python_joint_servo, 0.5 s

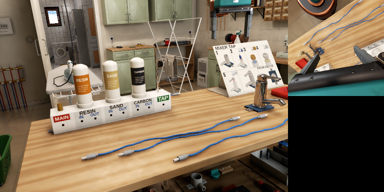R joints -17 -3 79 0 104 17, 573 157 350, 0 0 -100, 0 100 0, 110. Base. Camera -196 543 398, 95 -8 -30, -10 -99 -6
arm.servo_j([-0.297, -0.053, 1.373, -0.001, 1.821, 0.297])
arm.gripper.move(0.110)
base.move(0.000, 0.000, 0.000)

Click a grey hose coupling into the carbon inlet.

arm.servo_j([-0.334, -0.136, 1.607, -0.097, 1.520, 0.589])
arm.gripper.move(0.070)
